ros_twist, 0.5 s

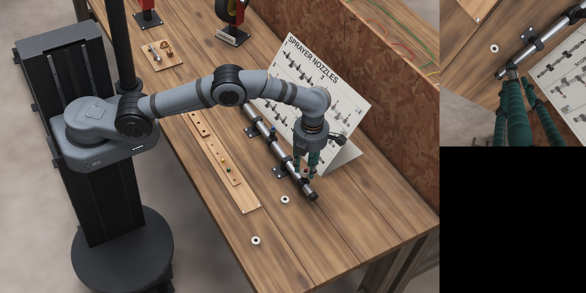R 416 555 125, 3 4 -100, -100 -1 -3, 40. Base. Camera 1163 -137 1426, -56 29 -77, 46 89 0

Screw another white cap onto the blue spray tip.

twist: {linear: {x: 0.001, y: -0.001, z: 0.106}, angular: {x: 0.00, y: -0.06, z: 1.21}}
gripper: {position: 0.040}
cmd_vel: {linear: {x: 0.000, y: 0.000}, angular: {z: 0.000}}
